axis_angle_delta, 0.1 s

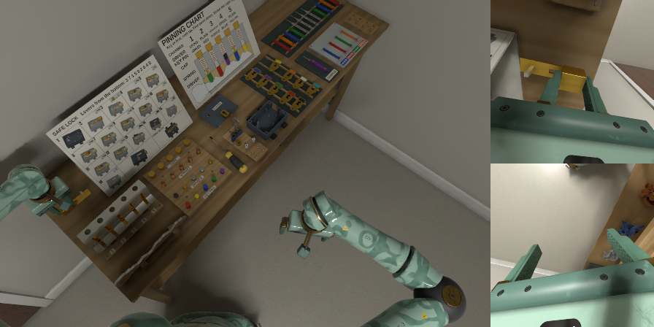R 381 -294 1045, 0 0 -100, 15 99 0, 110. L 480 450 942, 0 0 -100, -75 67 0, 36. Base. Camera 148 -95 1950, 45 -3 -89, 1 -100 4

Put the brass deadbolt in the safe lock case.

right position: 0.0 0.0 0.0
left position: -0.1 -0.7 5.3; rotation: -0.75 0.65 -0.11 0.1; gripper: 2.2
base: 0.0 0.0 0.0
